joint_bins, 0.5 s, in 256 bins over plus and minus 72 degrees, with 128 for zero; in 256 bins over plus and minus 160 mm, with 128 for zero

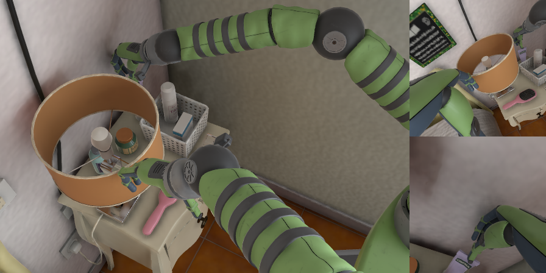R joints -3 57 4 61 -71 27 59, 912 -204 191, 20 -4 -98, 97 -14 20, 26, tips 15 20 147, 23 61 144, 6 62 144. L joints -20 11 2 111 -52 39 52, 586 134 365, 0 0 -100, -100 0 0, 118, tips 15 27 141, 23 -110 144, 6 -110 144. Torso joints 363. Camera 344 423 1161, 25 -47 -84, -89 -46 -1

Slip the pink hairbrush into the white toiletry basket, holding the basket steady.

128 117 125 145 124 121 134 57 128 128 128 128 128 128 128 128 128 137 119 129 138 145 111 111 196 128 116 132 128 144 128 128 144 128 128
